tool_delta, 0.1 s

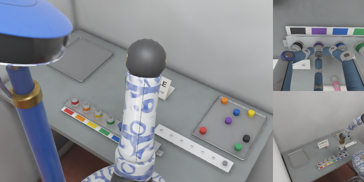R -5 1062 821, 0 100 0, -44 0 90, 23, tips 0 -19 147, 17 10 147, -17 10 146. Base. Camera 1134, 0 72 69, 100 0 0

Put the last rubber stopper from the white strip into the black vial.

R494493479500500500503t500499500i501501500m499501500 B500500500
